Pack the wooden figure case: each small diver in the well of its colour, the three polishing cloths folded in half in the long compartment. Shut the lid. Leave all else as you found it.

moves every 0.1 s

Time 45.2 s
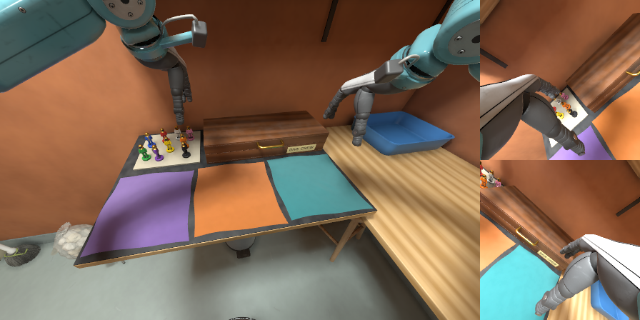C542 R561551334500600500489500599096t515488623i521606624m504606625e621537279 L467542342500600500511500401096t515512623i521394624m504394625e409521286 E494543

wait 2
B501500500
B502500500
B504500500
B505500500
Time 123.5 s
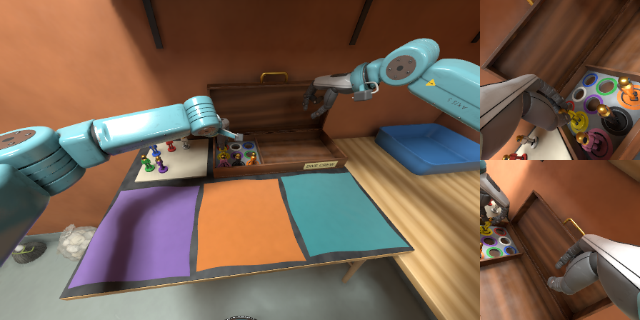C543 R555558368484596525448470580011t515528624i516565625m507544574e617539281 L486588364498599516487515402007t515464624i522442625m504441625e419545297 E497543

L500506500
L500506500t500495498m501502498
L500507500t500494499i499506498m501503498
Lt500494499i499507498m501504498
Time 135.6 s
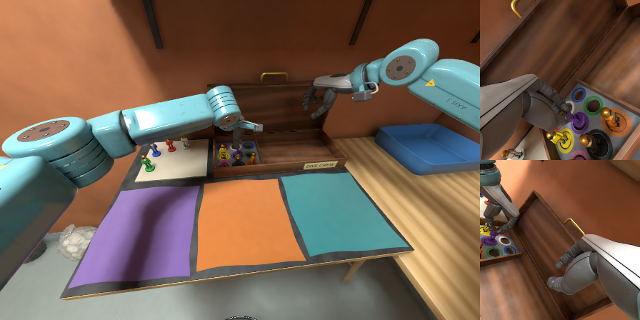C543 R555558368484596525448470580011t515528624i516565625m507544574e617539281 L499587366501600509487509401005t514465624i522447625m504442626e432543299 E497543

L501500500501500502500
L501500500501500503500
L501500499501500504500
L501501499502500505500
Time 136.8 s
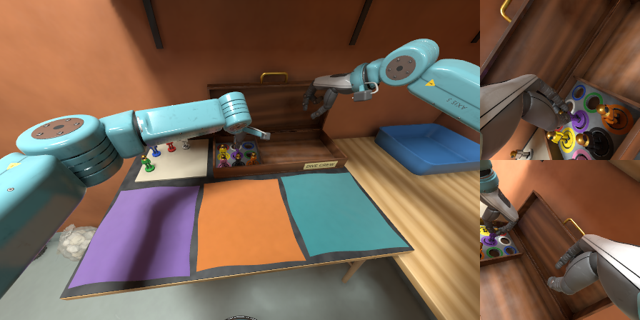C543 R555558368484596525448470580011t515528624i516565625m507544574e617539281 L499588366489599513486512402005t515464624i521447625m503442626e437542300 E497543

L500505500
L500506500
L500505500
L500503500
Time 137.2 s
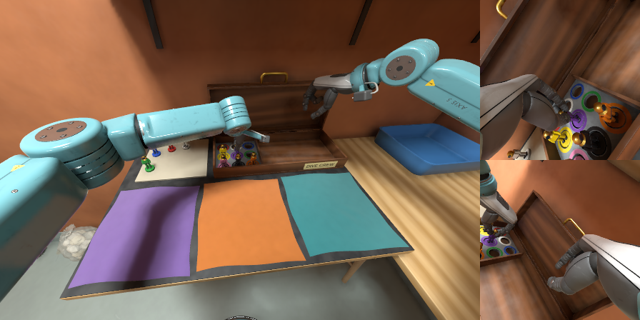C543 R555558368484596525448470580011t515528624i516565625m507544574e617539281 L499590366489599513486512402005t515464624i521447625m503442626e437543300 E497543

Lt500491497i499505498m501506497
hold
hold
Lt501495499i500502499m500503499
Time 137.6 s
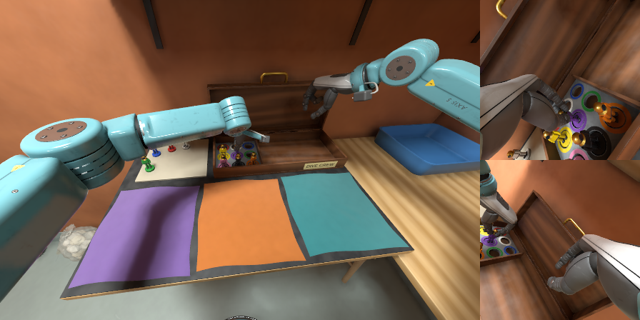C543 R555558368484596525448470580011t515528624i516565625m507544574e617539281 L499591366489599513486512402005t514464624i521447625m504442625e437543300 E497543

Lt501500500i501500500m499500500
Lt500501500i500499500m500499500
Lt500502500i500498500m500498500
Lt500502500i500497500m500498500
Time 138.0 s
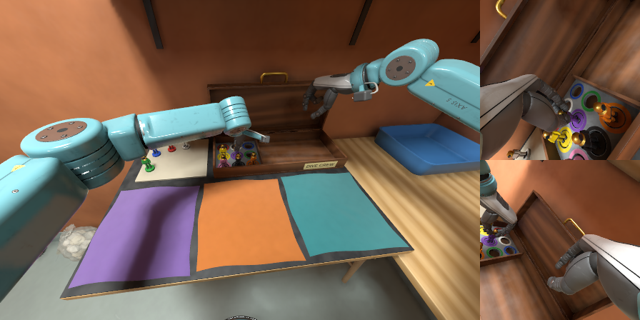C543 R555558368484596525448470580011t515528624i516565625m507544574e617539281 L499591366489599513486512402008t514466624i521445625m503440626e437543300 E497543

Lt500503500i500497500m500497500
Lt501510500i500487500m500492499
Lt501513500
L500500500t501508500
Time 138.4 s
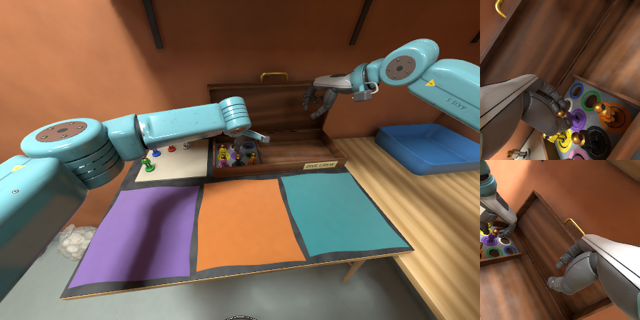C543 R555558368484596525448470580011t515528624i516565625m507544574e617539281 L499591366489599513486512402027t515476624i522434625m503432625e437543300 E497543

Lt500502500m501498500
Lt500498500
hold
hold
L500493500
